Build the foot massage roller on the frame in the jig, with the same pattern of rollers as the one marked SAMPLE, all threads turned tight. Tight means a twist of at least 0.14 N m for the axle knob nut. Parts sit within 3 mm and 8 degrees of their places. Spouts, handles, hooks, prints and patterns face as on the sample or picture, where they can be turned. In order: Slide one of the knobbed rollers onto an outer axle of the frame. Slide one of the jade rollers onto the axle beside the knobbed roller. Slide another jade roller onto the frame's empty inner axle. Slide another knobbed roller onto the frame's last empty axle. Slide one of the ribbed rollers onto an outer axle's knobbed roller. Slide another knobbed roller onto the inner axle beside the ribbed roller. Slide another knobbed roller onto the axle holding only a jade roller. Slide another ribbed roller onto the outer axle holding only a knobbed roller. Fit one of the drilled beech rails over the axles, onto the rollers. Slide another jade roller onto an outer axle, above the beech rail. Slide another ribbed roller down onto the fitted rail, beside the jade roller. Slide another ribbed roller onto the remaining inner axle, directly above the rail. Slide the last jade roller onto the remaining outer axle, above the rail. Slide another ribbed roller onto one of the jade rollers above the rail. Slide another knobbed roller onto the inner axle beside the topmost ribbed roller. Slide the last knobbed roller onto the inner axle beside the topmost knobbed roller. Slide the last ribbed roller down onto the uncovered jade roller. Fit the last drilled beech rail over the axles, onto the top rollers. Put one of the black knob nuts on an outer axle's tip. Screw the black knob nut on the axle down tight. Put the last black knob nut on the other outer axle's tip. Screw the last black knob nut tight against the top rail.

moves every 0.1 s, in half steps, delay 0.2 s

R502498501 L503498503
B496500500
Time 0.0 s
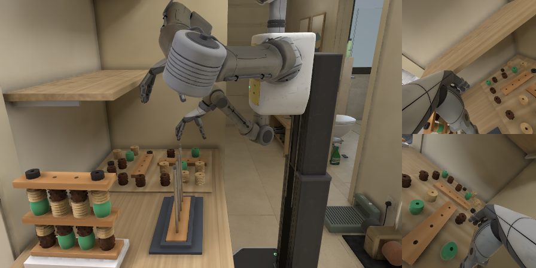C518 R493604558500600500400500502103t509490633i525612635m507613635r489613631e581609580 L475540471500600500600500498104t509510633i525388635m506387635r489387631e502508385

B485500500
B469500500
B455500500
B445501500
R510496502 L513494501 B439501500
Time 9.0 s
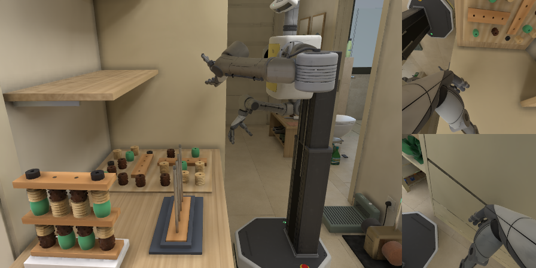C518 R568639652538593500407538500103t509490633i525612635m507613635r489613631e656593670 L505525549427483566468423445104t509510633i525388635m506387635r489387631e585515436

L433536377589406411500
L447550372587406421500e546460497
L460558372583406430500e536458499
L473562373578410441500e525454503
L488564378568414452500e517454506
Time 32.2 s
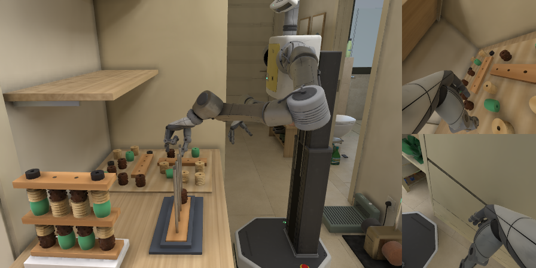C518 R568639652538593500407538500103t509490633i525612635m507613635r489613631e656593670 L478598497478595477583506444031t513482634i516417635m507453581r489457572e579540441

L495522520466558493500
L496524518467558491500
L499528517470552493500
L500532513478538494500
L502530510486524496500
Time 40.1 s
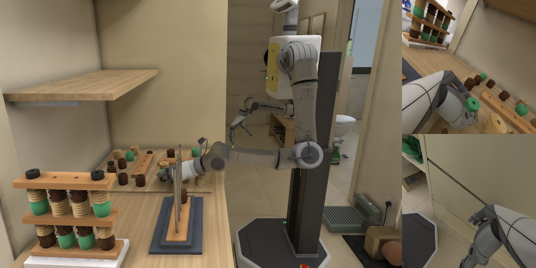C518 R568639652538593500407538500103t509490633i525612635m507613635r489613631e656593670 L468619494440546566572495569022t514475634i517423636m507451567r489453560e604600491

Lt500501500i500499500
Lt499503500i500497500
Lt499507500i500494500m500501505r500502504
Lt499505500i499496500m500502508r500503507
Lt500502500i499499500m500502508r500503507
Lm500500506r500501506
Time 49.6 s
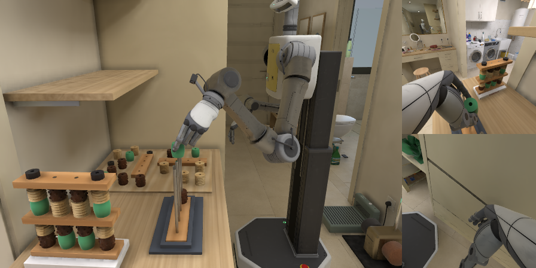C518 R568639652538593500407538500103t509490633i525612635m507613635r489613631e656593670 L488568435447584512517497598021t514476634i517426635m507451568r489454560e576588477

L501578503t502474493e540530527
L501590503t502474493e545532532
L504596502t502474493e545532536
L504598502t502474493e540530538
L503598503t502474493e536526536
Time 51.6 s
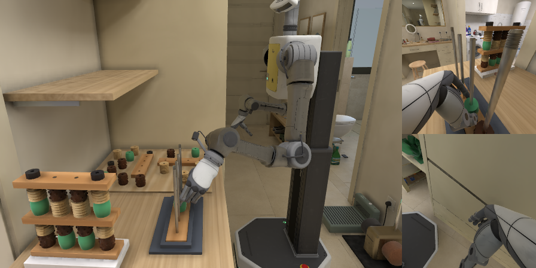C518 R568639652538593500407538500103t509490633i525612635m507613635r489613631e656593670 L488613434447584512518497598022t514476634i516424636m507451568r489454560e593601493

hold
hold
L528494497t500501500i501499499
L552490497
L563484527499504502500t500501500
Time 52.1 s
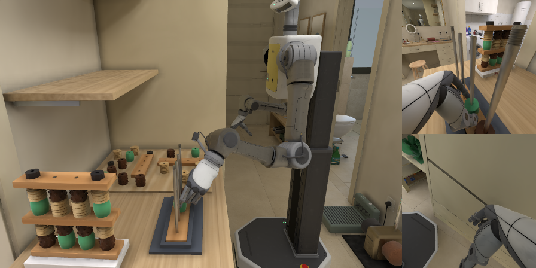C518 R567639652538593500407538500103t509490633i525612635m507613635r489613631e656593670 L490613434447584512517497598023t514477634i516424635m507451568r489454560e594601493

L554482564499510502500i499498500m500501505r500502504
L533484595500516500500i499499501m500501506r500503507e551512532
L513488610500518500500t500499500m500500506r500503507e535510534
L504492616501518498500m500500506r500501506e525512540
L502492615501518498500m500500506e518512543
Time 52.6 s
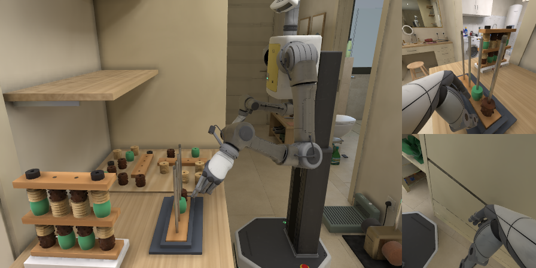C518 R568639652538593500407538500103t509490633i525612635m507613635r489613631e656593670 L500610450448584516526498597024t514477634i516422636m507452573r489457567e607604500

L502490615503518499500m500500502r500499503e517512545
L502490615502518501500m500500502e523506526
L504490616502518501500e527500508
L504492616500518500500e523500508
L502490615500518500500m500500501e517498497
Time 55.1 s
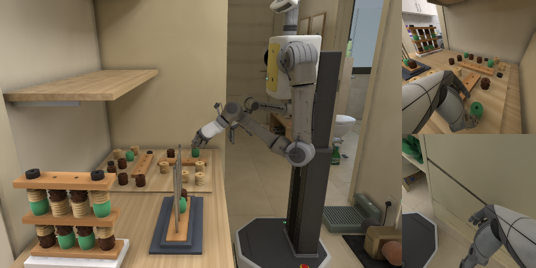C518 R568639653538593500407538500103t509490633i525612635m507613635r489613631e656593670 L500613553463584540569497572028t514480634i516418636m507453580r489456571e608608515

L489524510e489498486
L495514506e494500495
hold
hold
L503498499
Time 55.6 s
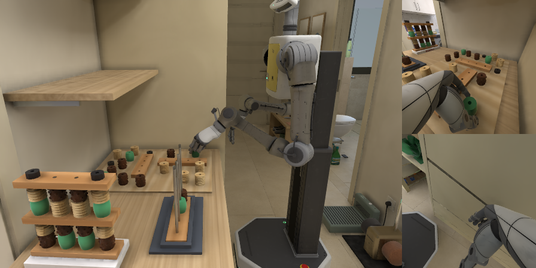C518 R568639653538593500407538500103t509490633i525612635m507613635r489613631e656593670 L498618555463584540569497572029t513480634i516418636m507453580r489456571e606607514

Lt500498500i500503500
Lt501494500i500506499
Lt501491500i500509499
Lt502490500i500501500
Lt500501500i501500500
Lt500493498i501511498m500500499r500500498
Lt501484496i503522495m500500496r500500497
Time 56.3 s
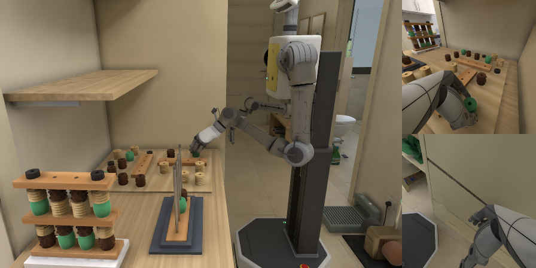C518 R568639653538593500407538500103t509490633i525612635m507613635r489613631e656593670 L498618555463584540569497572021t515474634i516421636m507453580r489456571e606607514

Lt502476493i503525493r500500497
L500494500t502476493m500500497r500500497
L502472501t502474492i503524492m500500497r500500497
L501446498t502474493m500500497r500500497
L502420492499498502500t502475493m500500497r500499497e462500507
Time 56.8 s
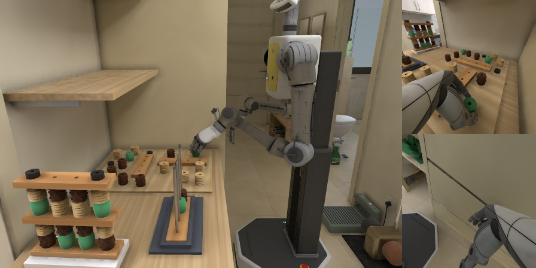C518 R568639653538593500407538500103t509490633i525612635m507613635r489613631e656593670 L498618555463584540569497572019t515474634i517425635m507453576r489456567e605608514

L498408479t502475493m500500497r500499497e448498503
L496414452498494499500t502474492m500500497r500499497e451496493
L490426425500490500500t502474492m500500497r500499497e456494480
L488440406500488500500t502474493i503524493m500499497e465490466
L489450400500486500500t502474493r500499499e471490462
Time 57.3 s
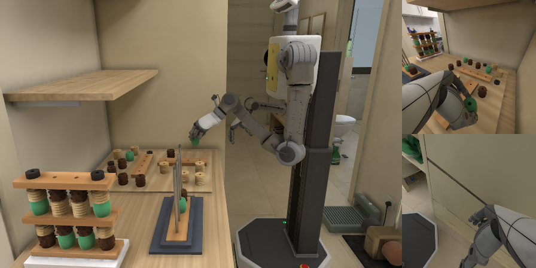C518 R568639653538593500407538500103t509490633i525612635m507613635r489613631e656593670 L497598549461584538567497574019t515474634i517425635m507453570r489455562e595607513

L490454398498486499500t502474492e473486459
L489456400498486499500t502475492i503525492e474486457
L487454399500486500500t502475492e472484456
L488454397499486502500t502475492e472482456
L490454398497486501500t502475492e473480454
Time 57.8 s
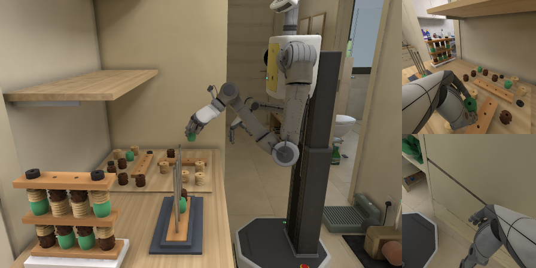C518 R568639652538593500407538500103t509490633i525612635m507613635r489613631e656593670 L493586523458584534558496581019t515473634i516424635m507452568r489454561e588603503

L490454398497484501500t502475492e471476454
L489454400500484500500t502475493e471474454
L489454400500486500500t502475493e471474454
L489454400497486501500t502475493e473472454
L489454400497486501500t502475492e473470454
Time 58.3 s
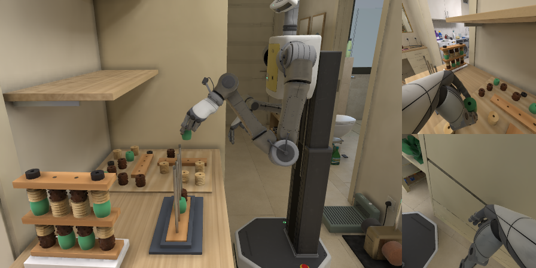C518 R568639652538593500407538500103t509490633i525612635m507613635r489613631e656593670 L489574496453584529548496588019t515474634i516425635m507452568r489454561e581597491

L488452402497484501500t502475492e473466454
L489454400500484500500t502475492e474464455
L491458401500486500500t502475493
L492462397497486501500t501475493
L497468397497484501500t501475493
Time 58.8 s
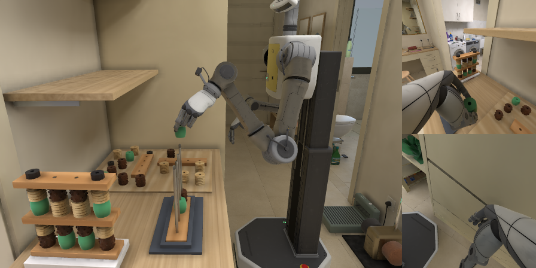C518 R568639652538593500407538500103t509490633i525612635m507613635r489613631e656593670 L485563470451584523537496593019t515473634i516425635m507452568r489454561e574589479

L503478393497484501500t501475492
L509492394499484502500t501475492e514478465
L514504394497486501500t501475492
L517512396497486501500t501475493
L517518402498486499500t501475493
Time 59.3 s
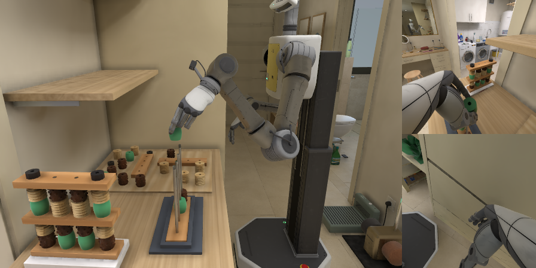C518 R568639652538593500407538500103t509490633i525612635m507613635r489613631e656593670 L485559442448584517525496597019t515474634i516425635m507452568r489454561e575582470

L512522426t501475492
L507524452497494501500t501475492
L504516478t501475492
Lt501475493
Lt501475493
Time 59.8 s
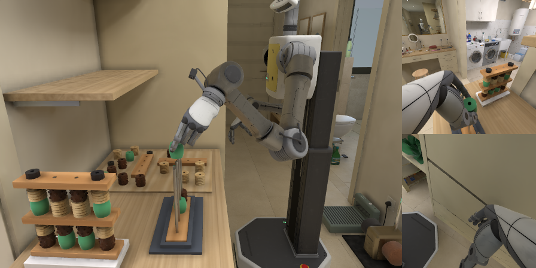C518 R568639652538593500407538500103t509490633i525612635m507613635r489613631e656593670 L487564422447584512517497598019t515474634i516425635m507452568r489454561e579581467

Lt501475492
Lt501475492
Lt501475492
Lt501475492
Lt501475493
L503496503t500475493
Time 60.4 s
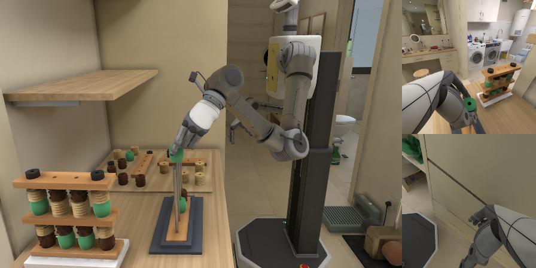C518 R568639652538593500407538500103t509490633i525612635m507613635r489613631e656593670 L487564422447584511517497599019t515474634i516425635m507452568r489454561e579581467

Lt500475493
L503496503t500475492
L504494506t500475492
Lt500475492
Lt500475492
Lt500475493
Lt500475493
L501498503t500475493
L498502504t500475492
L497506505t500475492
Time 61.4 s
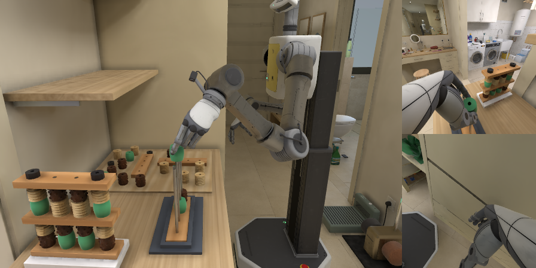C518 R568639652538593500407538500103t509490633i525612635m507613635r489613631e656593670 L488564422447584511517497599019t515474634i516425635m507452568r489454561e579581468

L498508504t500475492
L501508503t500475493
L504506502t500475493
L504504502t500475493
Lt500475492
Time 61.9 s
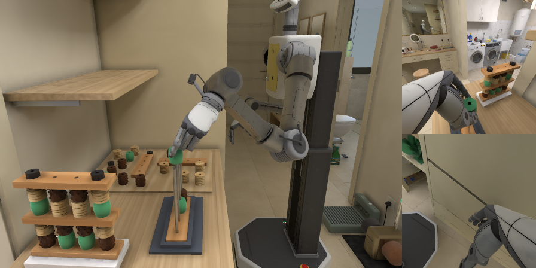C518 R568639652538593500407538500103t509490633i525612635m507613635r489613631e656593670 L487567422447584511517497599019t515474634i516425635m507452568r489454561e579583469

Lt500475492
Lt500475492
L503500503t499475493
L503522503t499475493e514508504
L503548503t499475493
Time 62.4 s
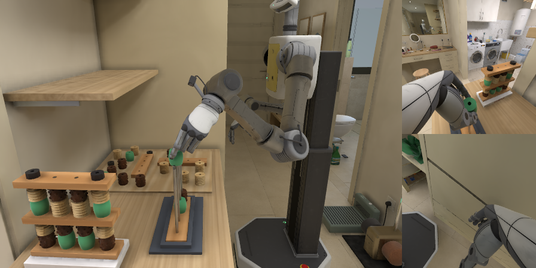C518 R568639652538593500407538500103t509490633i525612635m507613635r489613631e656593670 L487567422447584511517497599019t515474634i516425635m507452568r489454561e579583469

L502574501t499475492
L502590501t499475492
L501598503t499475492
L501596503t499475492
L503596503t499475493e530526531
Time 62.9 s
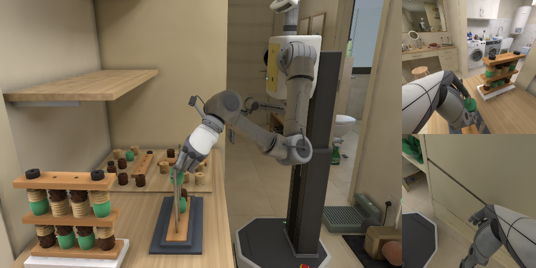C518 R568639652538593500407538500103t509490633i525612635m507613635r489613631e656593670 L487587422447584512517497599019t515474634i516425635m507452568r489454561e586590476

L504594502t499475493
L504578502t499475493
L501558503t499475492
L503540503500500500500t499475492
L504528502t499475492
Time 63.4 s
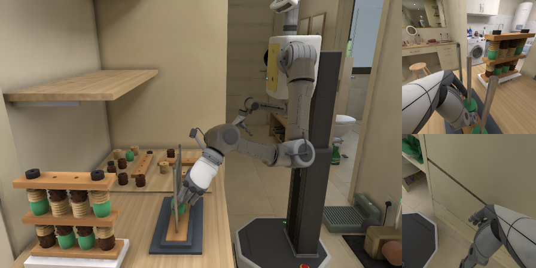C518 R568639652538593500407538500103t509490633i525612635m507613635r489613631e656593670 L487609422447584512517497599019t515474634i516425635m507452568r489454561e591595483

L504514502t499476493i505526492
Lt499476493
Lt498476493
Lt498477493i502525492
Lt499476493
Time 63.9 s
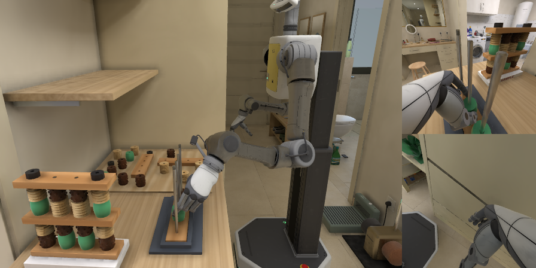C518 R568639652538593500407538500103t509490633i525612635m507613635r489613631e656593670 L487612422447584512517497598018t515473633i518425635m507452568r489454561e592596484

Lt499482496i501519495
L502508501t500494499i501507499
Lt500501500i501500500
L502508501
hold
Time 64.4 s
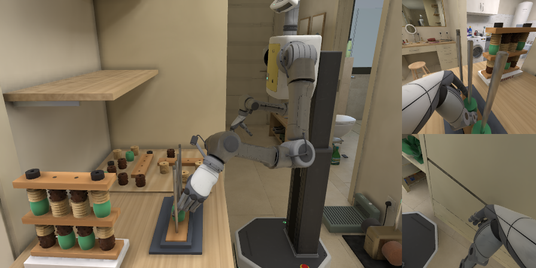C518 R568639652538593500407538500103t509490633i525612635m507613635r489613631e656593670 L487612422446584512517497598019t515473633i518423636m507452568r489454561e592596484

hold
L527502495t499503500i500500499
L553498496
L561490526
L550476565t500501500m500501504r500501503e548518531
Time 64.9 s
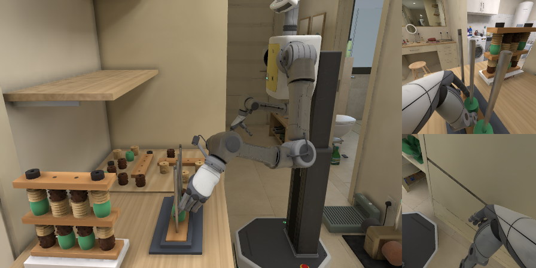C518 R567639652538593500407538500103t509490633i525612635m507613635r489613631e656593670 L492612422447584512517497599022t514475633i518423635m507452568r489454561e596597484

L526474596t500501501i499499501m500502507r500501506e529522542
L504478610i498499501m500502508r500501506e510522551
L491480615m499500507r500501506e494524557
L489482616r500502505e488522559
L485482614m500499503r500501503e482520558
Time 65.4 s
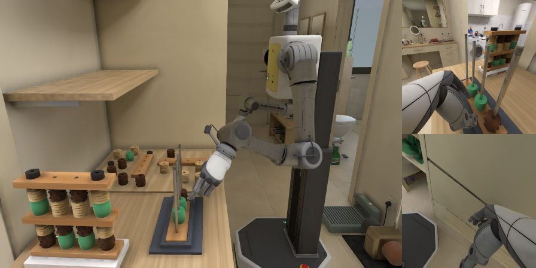C518 R568639652538593500407538500103t509490633i525612635m507613635r489613631e656593670 L497607444447584511517498599022t514477634i517422636m507454577r489455568e602602495

L479480613502500501500e473516558
L460482605r500500501e454512552
L438486592e439504531
L416492572500500500500e423494513
L403494552e416484496
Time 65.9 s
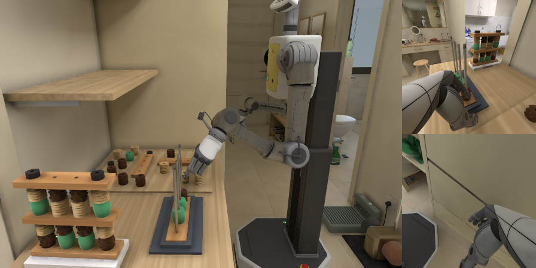C518 R568639652538593500407538500103t509490633i525612635m507613635r489613631e656593670 L489604470446584511516497599023t514477634i517422636m507453580r489457571e594606508

L395496537e410480494
L394498530e407476501
L397502527500500500500e410474509
L402506526e419474513
L430520518e446482512
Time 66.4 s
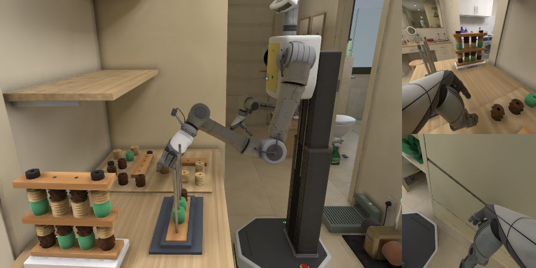C518 R567639652538593500407538500103t509490633i525612635m507613635r489613631e656593670 L462604481447584511516497599023t514477634i517422636m507453580r489457571e571601509

L462528511e476492509
L488522503
hold
hold
hold
